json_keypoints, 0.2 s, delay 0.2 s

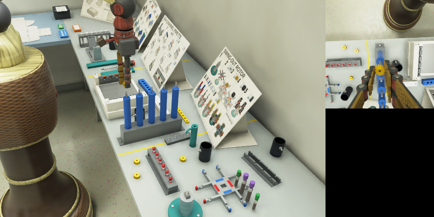R 453 -330 294, -1 0 -100, -2 100 0, 20. Base. Camera 207 -1293 886, 31 75 -59, 93 -36 3
{"arm": {"points": [453.4, -330.6, 413.7, 453.1, -350.4, 293.6, 452.4, -310.0, 293.8]}, "base": [0.0, 0.0, 0.000]}

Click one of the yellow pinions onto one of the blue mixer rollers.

{"arm": {"points": [453.1, -328.7, 411.1, 452.6, -338.5, 291.0, 452.2, -318.0, 291.1]}, "base": [-0.1, 0.1, 0.000]}
